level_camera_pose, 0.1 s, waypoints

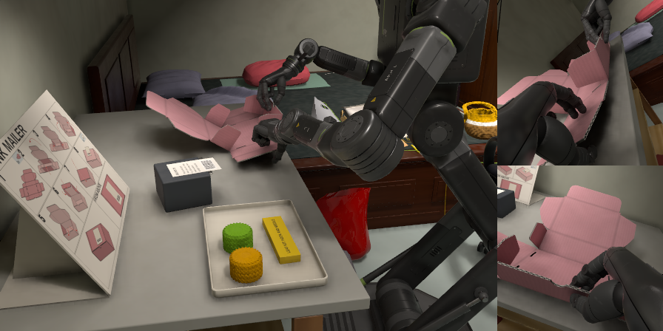R 55 449 1499, -11 89 -45, -98 -18 -11, 0, tips 15 40 123, 24 51 125, 5 53 123, -10 43 55, -22 42 50. L 42 497 1253, -20 88 42, 38 47 -80, 48, tips 15 -15 124, 24 -78 126, 6 -78 125, -10 -40 66, -22 -39 60. Base. Camera 1333, -1 40 92, 100 3 0
R514612625489589455402482489000t500500500i500500500m500500500r500500500l500500500 L511624563480588542538547420048t500500500i500500500m500500500r500500500l500500500 B500500500

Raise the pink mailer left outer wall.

R517620624491591459403482483000t503524489i495484492m500493496 L510615567483588544533547418047t500498500i500501500
